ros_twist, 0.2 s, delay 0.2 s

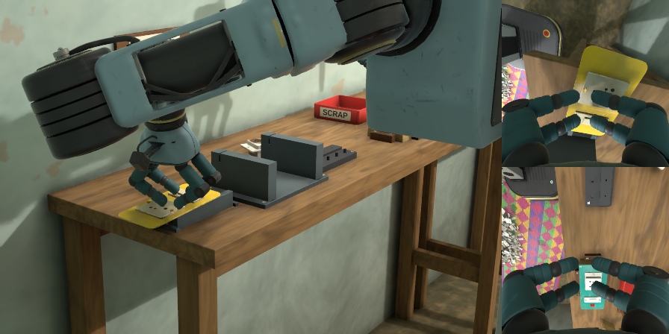R 394 -432 144, 0 0 -100, 100 0 0, 14, tips 19 -15 109, 19 15 109, -19 15 109, -19 -15 110. L 426 130 33, 3 -18 -98, 97 24 -2, 12, tips 19 14 109, 19 -14 109, -19 -14 109, -19 14 109. Base. Camera -313 898 434, 59 -75 -31, -79 -62 0

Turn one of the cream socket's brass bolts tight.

right_twist: {linear: {x: 0.000, y: 0.000, z: 0.000}, angular: {x: 0.00, y: 0.00, z: 0.00}}
right_gripper: {position: 0.013}
right_thumb: {thumb_x: 0.000, thumb_y: 0.000, thumb_z: 0.000}
right_index: {index_x: 0.000, index_y: 0.000, index_z: 0.000}
right_middle: {middle_x: 0.000, middle_y: 0.000, middle_z: 0.000}
right_ring: {ring_x: 0.000, ring_y: 0.000, ring_z: 0.000}
left_twist: {linear: {x: 0.020, y: 0.036, z: -0.001}, angular: {x: -0.01, y: 0.15, z: 2.05}}
left_gripper: {position: 0.012}
left_thumb: {thumb_x: 0.000, thumb_y: 0.000, thumb_z: 0.000}
left_index: {index_x: 0.000, index_y: 0.000, index_z: 0.000}
left_middle: {middle_x: 0.000, middle_y: 0.000, middle_z: 0.000}
left_ring: {ring_x: 0.000, ring_y: 0.000, ring_z: 0.000}
cmd_vel: {linear: {x: 0.000, y: 0.000}, angular: {z: 0.00}}
